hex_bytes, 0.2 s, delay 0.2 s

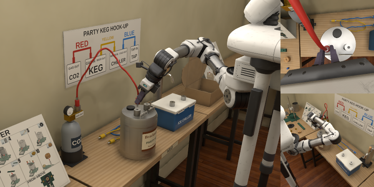R 18 541 1308, -41 89 19, 40 0 91, 18. Base. Camera 828, 2 36 93, 100 -4 0

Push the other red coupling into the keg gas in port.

7E7802830800800800FF2800800800
